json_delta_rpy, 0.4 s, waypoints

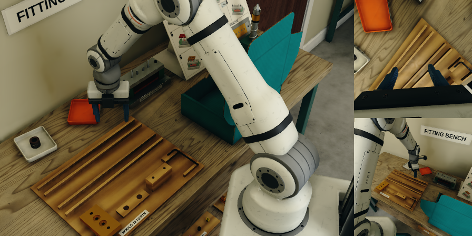R 541 -233 986, 1 -1 -100, -96 -26 -1, 72. Base. Camera 137 646 1913, 17 -69 -70, -97 -23 0

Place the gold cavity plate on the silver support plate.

{"arm": {"position": {"x": -25.1, "y": 143.8, "z": -16.5}, "rotation": {"roll": 0.4, "pitch": 0.4, "yaw": 22.1}}}
